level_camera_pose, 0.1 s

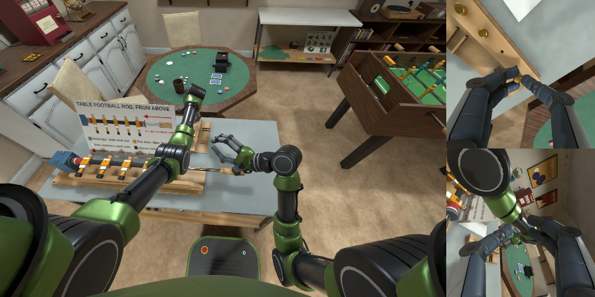R -24 453 331, -85 -2 52, 18 -95 26, 19, tips 0 -19 145, 12 18 146, -12 18 147. L -170 683 690, 1 100 3, -65 -2 76, 1, tips 0 9 145, 12 -11 146, -12 -8 146. Base. Camera 1543, 0 82 57, 100 0 0
R494613333415498552518405526019t500500500i500500500m500500500 L457671422501600503435498576001t500500500i500500500m500500500 B500500500

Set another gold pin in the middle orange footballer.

R492618341428511568532418547020 L453653424501599513434491575000t500493497i500507497m500506498
